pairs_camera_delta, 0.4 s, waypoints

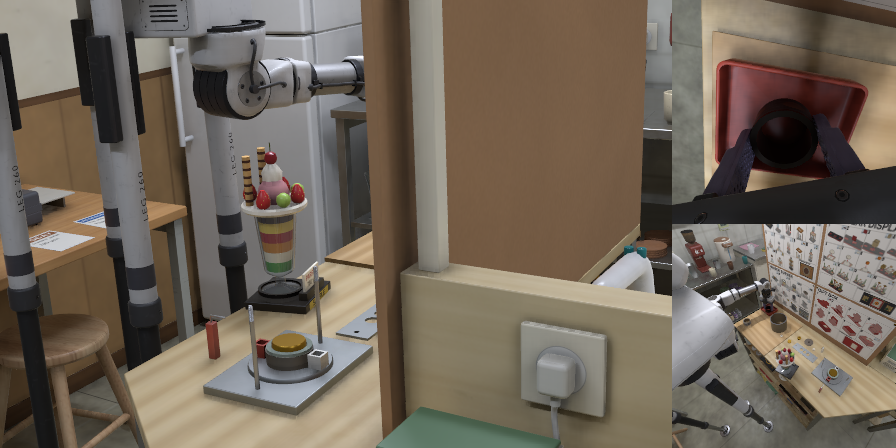R 407 -24 1752, 5 95 30, -17 30 -94, 56. Base. Camera 551, -6 -95 -29

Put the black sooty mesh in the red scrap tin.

position x=-1 y=+4 z=+1 rotation rx=+0.3 ry=-0.1 rz=+0.3 grip=+15 | base forward=+0 left=+0 turn_left=+0.0
